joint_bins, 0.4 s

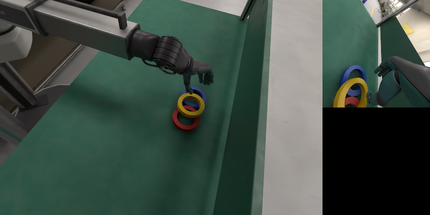R joints 48 93 291 34 -62 -83, 696 -591 110, 18 -33 -93, 94 35 6, 53, tips 15 14 122, 21 82 123, 4 82 123, -13 82 120, -28 84 106. Torso joints 608. Camera 365 -909 622, 27 46 -84, 91 -41 7

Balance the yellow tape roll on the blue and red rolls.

129 140 98 125 117 134 154 128 128 128 128 128 128 128 128 128 128 128 128 128 128 128 128
